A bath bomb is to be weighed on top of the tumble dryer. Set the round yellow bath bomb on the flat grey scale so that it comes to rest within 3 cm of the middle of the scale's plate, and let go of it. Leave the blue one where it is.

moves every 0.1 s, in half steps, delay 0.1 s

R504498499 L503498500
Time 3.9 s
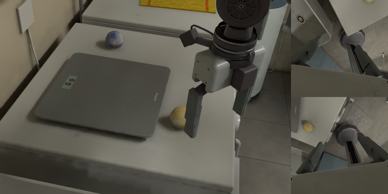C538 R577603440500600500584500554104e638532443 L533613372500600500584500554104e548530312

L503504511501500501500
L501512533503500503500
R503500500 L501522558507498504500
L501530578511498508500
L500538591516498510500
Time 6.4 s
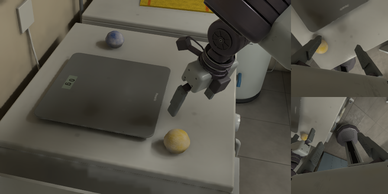C538 R577603441500600500584500554104e638532443 L531640418482595526581500558104e529540350

hold
L501498499
L500498494
L494500475
L490504451
L483514429
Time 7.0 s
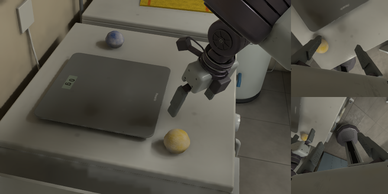C538 R577603441500600500584500554104e638532443 L530640417482595525581500558104e529541348

L477528424
L474546438500500503500
L476558459499500501479
L483560480
L487550496
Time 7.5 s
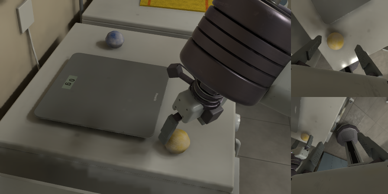C538 R577603440500600500584500554104e638532443 L525649402482595526581500558103e523551333

L494536503
L497524503
hold
L501502501
hold
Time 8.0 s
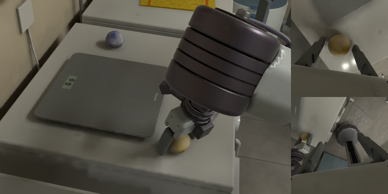C538 R577603441500600500584500554104e638532443 L522658402482595525581500558083e520556335

L503498500501500501461
L503498500
hold
hold
hold
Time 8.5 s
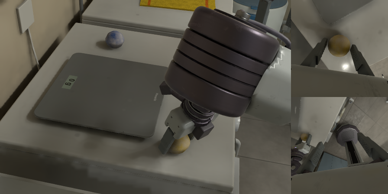C538 R577603441500600500584500554104e638532443 L522658402481595526581500558071e520556335

hold
hold
hold
hold
hold
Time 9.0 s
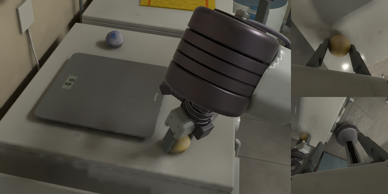C538 R577603440500600500584500554104e638532443 L522658402481595526581500558059e520556335

L501476501
L497454506
L487432521
L473424535e517468508
L455428557
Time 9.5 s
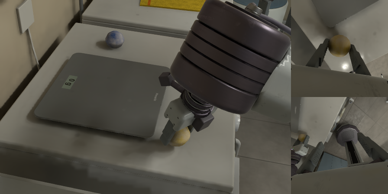C538 R576603440500600500584500554104e638532443 L522653403481595526581500558059e522552334

L442438572
L432456582
L431470586500500500500
L428484589
L429494588
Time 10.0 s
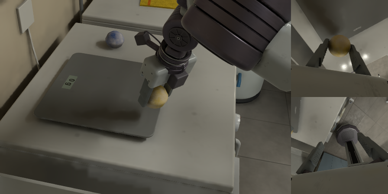C538 R577603441500600500584500554104e638532443 L507638420482595525581500558059e525546346

L431504586
L432514582
L441526571
L451534561
L465538544
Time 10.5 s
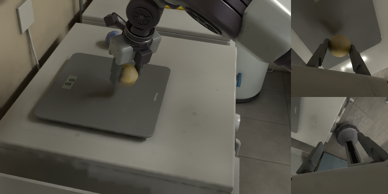C538 R577603441500600500584500554104e638532443 L490640441482595525581500558059e526550368

L476538530
L487534516
L496526507
L500514500
hold
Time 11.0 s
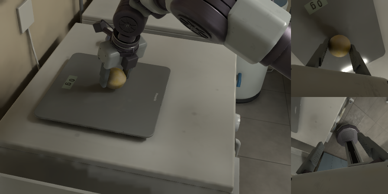C538 R577603440500600500584500554104e638532443 L484649448482595525581500558059e525558377

hold
hold
hold
L503500500
L503504500
L504508499
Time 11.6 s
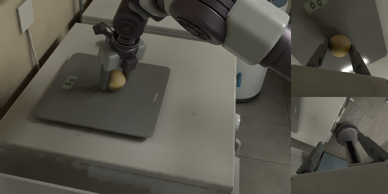C538 R577603441500600500584500554104e638532443 L484651448482595525581500558059e525558377

L504508499
L504508499
L504496499
hold
hold
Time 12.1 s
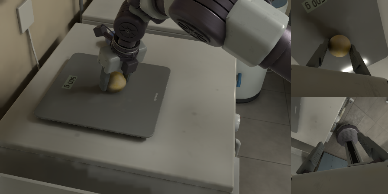C538 R577603440500600500584500554104e638532443 L484652448482595525581500558059e525559377

hold
hold
hold
L501496499500500500518
L501498499
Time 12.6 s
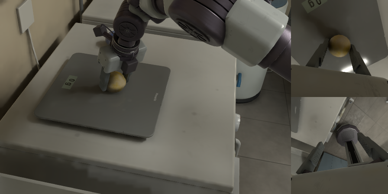C538 R577603440500600500584500554104e638532443 L484652448482595525581500558059e525559378

hold
hold
hold
hold
L503498500500500500527
L506486497
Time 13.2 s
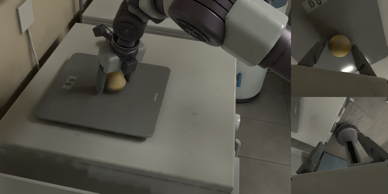C538 R577603441500600500584500554104e638532443 L484652448482595525581500558077e525559378

L508468492
L513444484
L518428479
L520416477
L520412477e510466470
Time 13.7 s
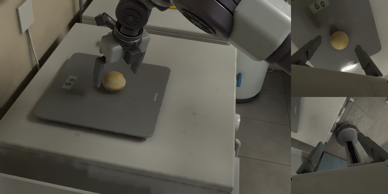C538 R577603440500600500584500554104e638532443 L486641445482595525581500558104e526553374

L518418479
L516428479
L513440482
L513450487e506490492
L511466492e500500497
